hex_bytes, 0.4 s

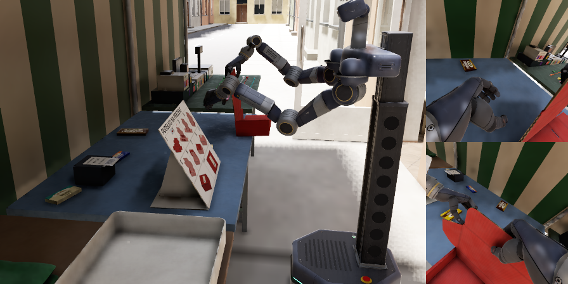R 103 341 2022, 1 96 -26, -100 0 -7, 0, tips 16 42 124, 19 55 125, 3 52 125, -13 48 120, -26 48 108. L 18 421 1888, 25 64 72, 94 0 -33, 44, tips 16 -17 124, 21 -76 125, 4 -76 125, -13 -76 122, -27 -79 110. Base. Camera 1398, 0 31 95, 100 1 0

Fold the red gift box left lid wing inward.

800800800800800800FFF8008008007FE7D47E17FD7F37FD8008008007EA81F80B7FC7F97F8800800800885800800800800800800800800800800800800800800800800800800
